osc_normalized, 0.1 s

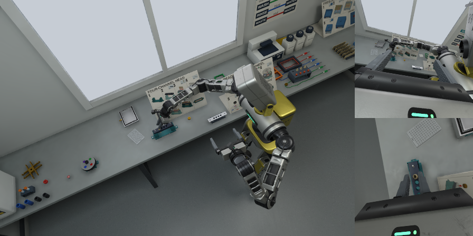R 601 -397 123, 53 0 -85, -1 -100 -1, 23. L 347 98 559, -5 -97 -25, -100 5 3, 110. Base. Camera 633 590 1629, -10 -54 -83, -91 39 -15

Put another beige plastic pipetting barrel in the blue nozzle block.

[-0.044, 0.004, 0.132, 0.000, 0.000, 0.000, 0.59, 0.000, 0.000, 0.000, 0.000, 0.000, 0.000, -1.00, 0.000, 0.000, 0.000]
